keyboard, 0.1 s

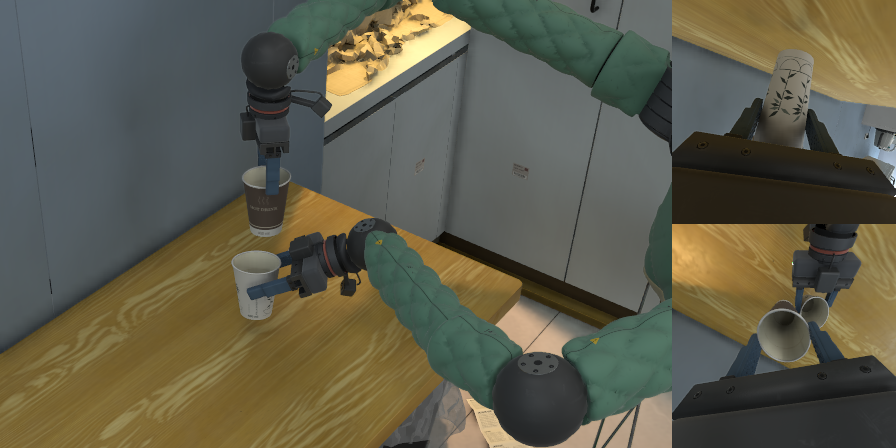R -66 958 1537, 0 100 0, 22 0 -98, 65. L -78 1122 1467, -91 41 3, -3 0 -100, 58. Camera 1985, 3 56 83, 100 -5 0

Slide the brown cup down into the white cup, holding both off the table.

R> a2 s10 x3 L> d1 w7 x1
